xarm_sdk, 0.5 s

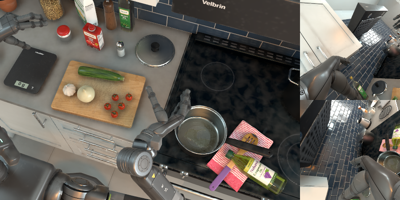R 347 -402 472, 92 37 11, 38 -85 -36, 96, tips 15 -12 123, 21 106 124, 4 106 125, -13 107 122, -28 104 102. L 437 78 422, 52 -50 -69, -49 49 -72, 96, tips 15 12 123, 23 -106 124, 6 -106 125, -10 -40 66, -21 -39 60. Camera -83 -481 1290, 43 13 -90, 32 -95 1
right.set_servo_cartesian([346.7, -401.8, 472.2, -73.5, -67.9, -83.6])
right.set_gripper_position(850)
right.move_thumb(14.9, -12.0, 123.1)
right.move_index(21.1, 105.6, 124.2)
right.move_middle(3.9, 106.3, 125.3)
right.move_ring(-12.6, 106.7, 121.6)
right.move_little(-28.2, 104.3, 102.2)
left.set_servo_cartesian([436.7, 78.1, 421.6, -133.8, 0.7, -134.1])
left.set_gripper_position(850)
left.move_thumb(15.1, 12.3, 123.0)
left.move_index(23.3, -105.6, 124.3)
left.move_middle(6.0, -106.1, 125.3)
left.move_ring(-9.7, -39.8, 66.3)
left.move_little(-21.1, -39.0, 60.0)

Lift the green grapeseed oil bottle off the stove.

right.set_servo_cartesian([346.7, -401.8, 472.2, -73.5, -68.0, -83.6])
left.set_servo_cartesian([406.2, 78.8, 384.6, -147.4, -10.0, -135.1])
left.move_thumb(15.0, 11.9, 123.1)
left.move_index(22.6, -105.6, 124.3)
left.move_middle(5.5, -106.2, 125.3)
left.move_ring(-9.8, -39.8, 66.1)
left.move_little(-20.5, -38.3, 60.5)
